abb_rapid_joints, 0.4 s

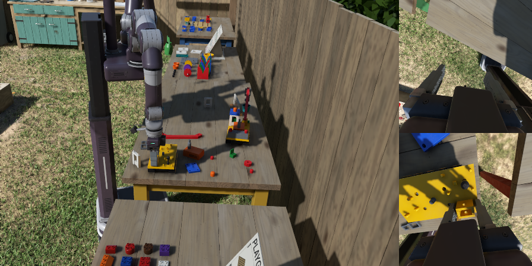R joints 89 51 43 85 -4 1 -69, 67 -506 868, 0 1 -100, -28 -96 -1, 46. L joints 66 24 29 102 0 26 -66, 208 514 1071, 0 0 -100, 0 -100 0, 94. Torso joints 884. Base. Camera -118 -1798 1677, 25 85 -46, 96 -26 4
T_ROB_R: MoveAbsJ [88.7,51.1,42.7,85.2,-3.5,1.4,-69.2], vmax, fine, tool0;
T_ROB_R: g_MoveTo 45.7;
T_ROB_L: MoveAbsJ [65.6,23.5,28.5,102.5,-0.1,25.6,-65.5], vmax, fine, tool0;
T_ROB_L: g_MoveTo 94.0;
Set_torso [884.3];
Set_base [0.0,0.0,0.0];

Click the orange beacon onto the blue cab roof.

T_ROB_R: MoveAbsJ [88.7,48.4,42.3,87.7,-2.8,2.1,-69.8], vmax, fine, tool0;
T_ROB_R: g_MoveTo 42.7;
Set_base [0.1,0.0,0.0];
